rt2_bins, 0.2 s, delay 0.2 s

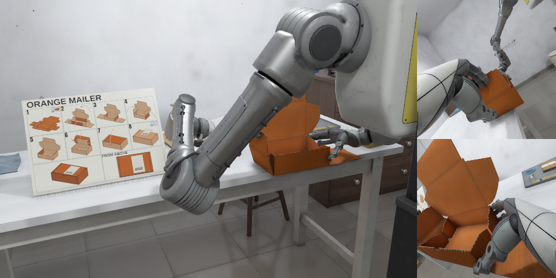R 478 -94 790, 1 90 -44, 100 1 3, 104, tips 8 -13 131, 26 132 124, 8 130 127, -13 119 128. L 472 181 856, 1 -66 -75, -1 75 -66, 64, tips 12 -11 134, 25 -91 135, 7 -91 135, -11 -91 131. Base. Camera -555 670 1263, 89 -31 -32, -34 -94 -3

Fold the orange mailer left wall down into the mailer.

0 128 128 128 128 128 128 0 126 105 128 130 139 124 130 143 126 128 133 126 128 118 129 129 128 128 98 128 128 128 128 128 128 128 128 128 128 128 128 128 128 128
